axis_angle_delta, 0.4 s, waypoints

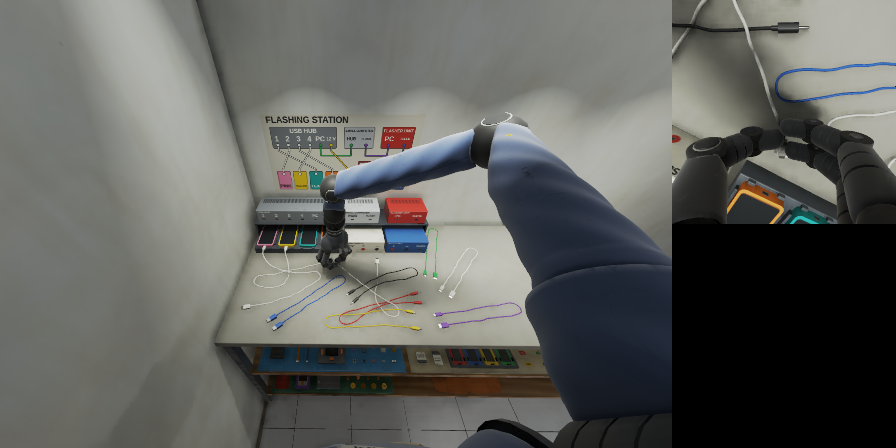R 741 -103 41, 0 0 -100, -33 94 0, 0, tips 0 -12 159, 15 4 160, -15 12 161. Base. Camera 142 -18 768, 75 -11 -65, -15 -99 0

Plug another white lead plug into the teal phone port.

position: 1.6 8.0 0.8; rotation: 0.03 -0.02 -1.00 12.3; gripper: 0.0; thumb: 0.0 0.5 -0.3; index: 0.0 -0.3 -0.2; middle: 0.0 -0.5 -0.2
